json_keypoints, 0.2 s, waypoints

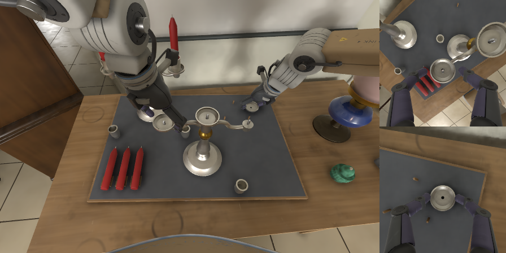R 561 -246 30, 37 7 -93, 19 -98 0, 49, tips 0 -33 146, 0 33 146. L 353 56 208, 17 -12 -98, -56 -83 0, 65, tips 0 41 146, 0 -40 147. Base. Head -1 54. Camera 100 -2 530, 59 -1 -81, -1 -100 0
{"right": {"points": [517.4, -254.3, 141.4, 555.0, -212.4, 30.0, 567.9, -280.2, 30.2], "thumb": [0.0, -33.0, 145.9], "index": [0.0, 32.6, 146.4]}, "left": {"points": [332.3, 69.8, 325.6, 329.6, 20.7, 208.2, 377.1, 90.7, 208.3], "thumb": [0.0, 41.1, 146.3], "index": [0.0, -40.2, 146.7]}, "base": [0.0, 0.0, 0.000], "head": [-0.012, 0.937]}

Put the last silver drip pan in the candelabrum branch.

{"right": {"points": [516.9, -254.2, 153.4, 555.9, -219.5, 42.1, 566.0, -272.6, 42.2], "thumb": [0.0, -23.2, 144.0], "index": [0.0, 19.7, 143.6]}, "left": {"points": [324.0, 74.8, 325.3, 321.2, 25.7, 208.0, 368.7, 95.7, 208.1], "thumb": [0.0, 41.0, 146.4], "index": [0.0, -40.2, 146.8]}}
